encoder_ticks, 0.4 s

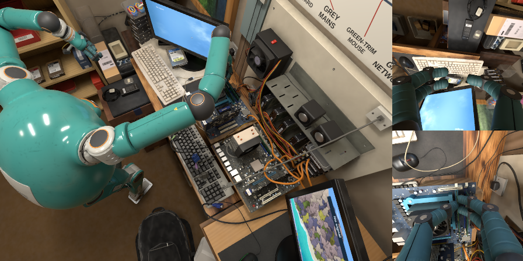R joints 113 67 -83 65 94 -96 53, 610 -372 996, 0 -16 -99, 86 -50 8, 0, tips 0 -7 144, 12 7 146, -12 7 145. L joints 78 86 -31 141 90 -84 -39, 407 201 1011, 40 -19 -90, 42 91 0, 30, tips 0 24 130, 12 -23 131, -12 -23 131. Torso joints 424. Base. Camera 21 -593 1776, 36 21 -91, 54 -84 2
3336,2812,1102,2790,3122,952,2647,0,0,-7,144,12,7,146,-12,7,145,2936,3031,1700,3652,3071,1087,1608,30,0,24,130,12,-23,131,-12,-23,131,424,0,0,2048

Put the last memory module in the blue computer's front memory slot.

3323,2811,1103,2792,3119,964,2648,0,0,26,120,12,-24,126,-12,-22,127,2937,3029,1699,3650,3070,1085,1608,30,0,24,129,12,-23,131,-12,-23,131,424,0,0,2048
